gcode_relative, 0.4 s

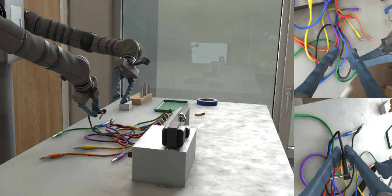R 429 -236 88, 20 67 -71, 45 58 68, 7. L 527 -206 136, -19 -70 -69, -71 -39 59, 25. Camera 477 -1558 388, 11 98 -18, 99 -11 2

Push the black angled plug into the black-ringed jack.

T1 G91 G1 X4.8 Y7.9 Z0.1 A0.1 B-2.0 C1.6 S0.3
T2 G91 G1 X-23.7 Y-23.2 Z-15.4 A-1.8 B2.7 C-3.7 S24.9
